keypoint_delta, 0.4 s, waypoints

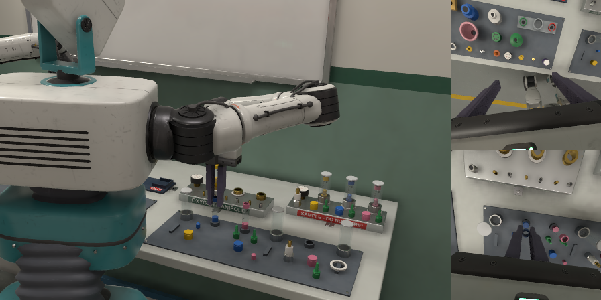R -10 594 1233, 0 100 0, 92 0 -39, 17. L -405 428 1228, 0 100 0, 100 0 -9, 128. Base. Camera 1435, 1 34 94, 100 -3 0

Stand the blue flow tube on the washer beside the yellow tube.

R505475510505500498495500502 L500500500 B499500500
